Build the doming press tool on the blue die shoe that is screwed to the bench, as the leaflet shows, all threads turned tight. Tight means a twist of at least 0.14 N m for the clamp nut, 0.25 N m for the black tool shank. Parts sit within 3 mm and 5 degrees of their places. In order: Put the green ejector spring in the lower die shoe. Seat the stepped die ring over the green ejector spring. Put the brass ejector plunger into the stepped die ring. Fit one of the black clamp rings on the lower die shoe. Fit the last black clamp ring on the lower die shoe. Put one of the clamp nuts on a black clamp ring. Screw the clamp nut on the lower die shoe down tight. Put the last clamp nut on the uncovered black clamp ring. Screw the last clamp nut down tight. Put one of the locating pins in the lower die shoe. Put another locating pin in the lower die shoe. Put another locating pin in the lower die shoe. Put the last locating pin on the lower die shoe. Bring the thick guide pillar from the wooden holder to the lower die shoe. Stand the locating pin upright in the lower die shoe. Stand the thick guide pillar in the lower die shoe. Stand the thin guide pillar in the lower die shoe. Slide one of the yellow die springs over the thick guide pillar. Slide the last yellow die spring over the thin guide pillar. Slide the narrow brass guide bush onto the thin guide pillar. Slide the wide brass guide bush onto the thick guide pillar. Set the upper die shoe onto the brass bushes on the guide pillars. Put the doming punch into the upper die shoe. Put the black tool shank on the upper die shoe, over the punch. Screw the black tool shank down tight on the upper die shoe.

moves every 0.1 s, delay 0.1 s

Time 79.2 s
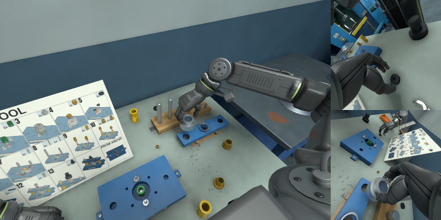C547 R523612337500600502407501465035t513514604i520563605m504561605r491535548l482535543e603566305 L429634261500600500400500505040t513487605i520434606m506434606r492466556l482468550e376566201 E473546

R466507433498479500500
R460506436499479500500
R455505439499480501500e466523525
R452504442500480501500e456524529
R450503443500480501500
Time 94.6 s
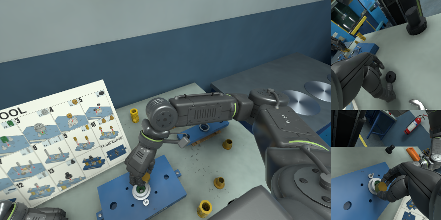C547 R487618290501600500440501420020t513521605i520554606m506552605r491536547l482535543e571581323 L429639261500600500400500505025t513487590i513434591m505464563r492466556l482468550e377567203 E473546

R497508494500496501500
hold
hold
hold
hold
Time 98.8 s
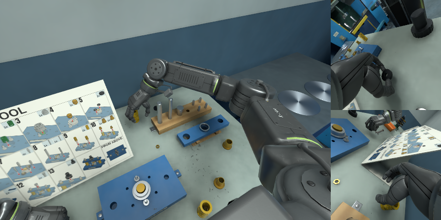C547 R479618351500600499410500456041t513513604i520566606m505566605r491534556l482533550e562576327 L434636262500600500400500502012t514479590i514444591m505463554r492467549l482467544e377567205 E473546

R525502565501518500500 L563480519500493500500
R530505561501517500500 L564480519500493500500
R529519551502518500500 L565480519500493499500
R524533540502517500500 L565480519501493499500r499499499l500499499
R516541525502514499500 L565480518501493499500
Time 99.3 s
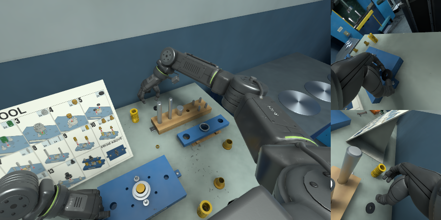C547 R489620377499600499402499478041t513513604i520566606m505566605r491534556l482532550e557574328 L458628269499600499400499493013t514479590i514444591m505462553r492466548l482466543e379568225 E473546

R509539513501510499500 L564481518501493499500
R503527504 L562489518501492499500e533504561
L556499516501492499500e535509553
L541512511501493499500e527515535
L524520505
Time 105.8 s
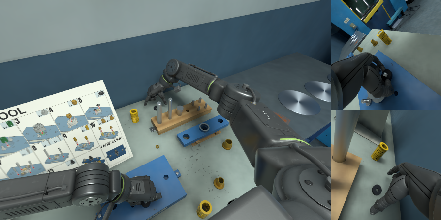C547 R492634383500600500400500492060t513490603i512589604m505537563r491534556l482532550e555580326 L488634278500600500402500479012t513478591i514444591m505462553r491464547l482465542e395578253 E473546

R501515498t500510498i500484489 L500499499t500501500i500499500
R500515498t500511494i501488487 L500496499i500499500
Ri501492492 L499487498500499500500t499502500i500498500
R500505498i500497497 L495477497500496500500t499503500i500498500
Rt501499491i500498499 L479473493500492500500i500497500m500500501r500501501l500501501
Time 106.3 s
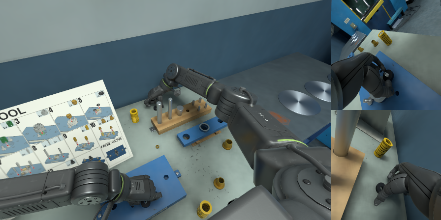C547 R493639383500600500400500491033t513506606i513567592m505537563r491534556l482532550e553582326 L488632278500600500402500478016t513480591i514442592m505462553r491464547l482465542e395577253 E473546

Rt499502488i500499500 L461474487500488500500t501502500m500501505l501502502
Rt500508492 L443483483500486500500m500501506r500500504l500501504
Rt500502501i501496500m500500499r500500499l501500499 L433492479500485500500m500501506r500501504l500501503
Rt500499500i500499500m500500499r501500500l501500500 L429499479500485500500m500500504r500501506l500501505
Rt500503497m500499500 L427502478500485500500m500500503
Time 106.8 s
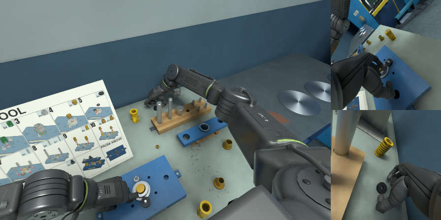C547 R493639383500600500400500491029t513509595i514564591m505537562r491533555l482532550e554582326 L470624274500600500407500462019t513483591i514439592m505464560r492466551l482467546e384571237 E473546

Rt500502496m500500501 L427503478500485500500r500500503
Rt500502497i500501500r499500500 L427504478499485500500r500500502
Rt500502499r499500500 L427504478499485501500
L427504478499485501500
L427503478500485501500l500500501
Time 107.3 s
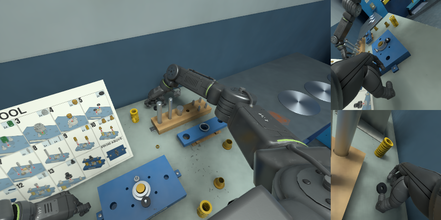C547 R493639383500600500400500491026t513512591i513565591m505537563r491533556l482532550e554582326 L441625266501600500417501444019t513483591i514439592m505464562r492466555l482467549e377564200 E473546

L427503478500485500500
L426503479500485500500
L426503479500485501500
L426503480499485501500
L426503482499484501500e513496475
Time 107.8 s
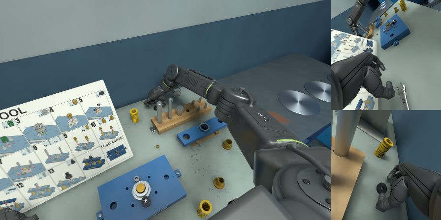C547 R493639383500600500400500492025t513513591i513565591m505537563r491533556l482532550e554582326 L411627258501600501430501428019t513483591i514439592m505464562r492466556l482468550e383559176 E473546

Re499497501 L425502488499484501500
L425500496500483501500
L426499508500483501500
L429498519500482501500
L434496532500483501500
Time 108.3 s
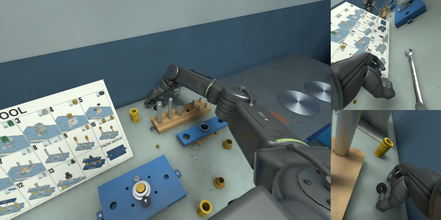C547 R493639383500600500400500492025t513513591i513565591m505537563r491533556l482532550e554581327 L381627257501600500448500414019t513483591i514439592m505464562r492466556l482468550e385557170 E473546

L440495542500483501500
L446493551500484501500e481506551
L451493557500484501500e482503557
R501499499 L454494560500484502500e485502563
L457498560500483502500e489505565
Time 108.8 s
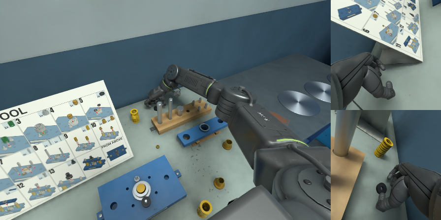C547 R493639383500600500400500492025t513513591i513565591m505537563r491533556l482532550e554581326 L358626275502600500469500405019t513483591i514439592m505464562r492466556l482468550e379560187 E473546

L462513554500482502500
L470530545500482502500
L481540530501485502500
L490540516501489502500
L497528506
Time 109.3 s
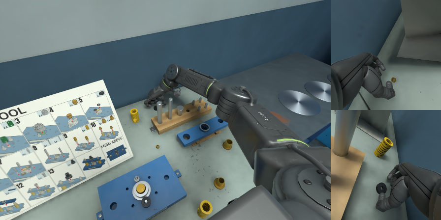C547 R493639383500600500400500492025t513513591i513565591m505537563r491533556l482532550e554581326 L345634293501600500491500400019t513483591i514439592m505464562r492466556l482468550e377564209 E473546

hold
L501505500500499501500
hold
hold
hold
hold
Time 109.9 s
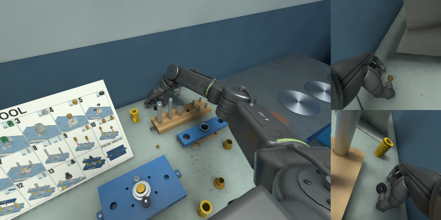C547 R493639383500600500400500492025t513513591i513565591m505537563r491533556l482532550e554581326 L344639294500600500495500400019t513483591i514439592m505464562r492466556l482468550e377567212 E473546

L502499500
R502499499
hold
L502499500
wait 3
R501508501t500502500i500497500
R501515501t501504500i501495500
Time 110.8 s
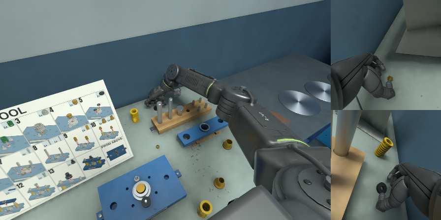C547 R493639383500600500400500492025t513513591i513565591m505537563r491533556l482532550e554581326 L345639294500600500495500400019t513483591i514439592m505464562r492466556l482468550e377567212 E473546

R500515501
Ri500495500
Rt500502500i500495500
R502501499t500502500i500496501
Rt500503500i500496501
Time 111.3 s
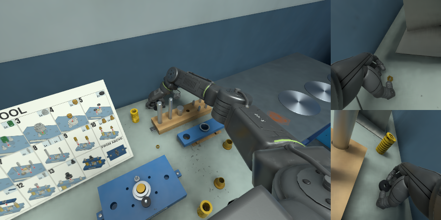C547 R493643384500600500400500491017t514518591i514558591m505537563r491533556l482532550e551583326 L345639294500600500495500400019t513483591i514439592m505464562r492466556l482468550e377567212 E473546

Rt500504500i500496501
Rt500500499i500499500
Rt500502499i500498499m500500499r500500499l500500499
Rt501505498i501495498m500500497r500500498l500500498
Rt501506498i501494498r500500497l501500498
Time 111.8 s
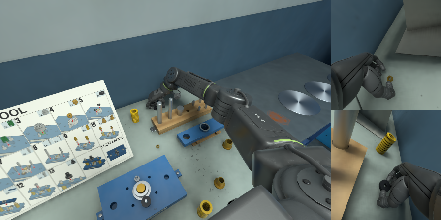C547 R493643384500600500400500491014t514520590i514556591m505537562r491533555l482533550e551583326 L345639294500600500495500400019t513483591i514439592m505464562r492466556l482468550e377567213 E473546

Rm500500497l501500498
R501500499t500506498i501493498m500500497r500500498l501500498
R501497499r500500498l500500498
R501493499m500500497r500500498l500500498
R501485499
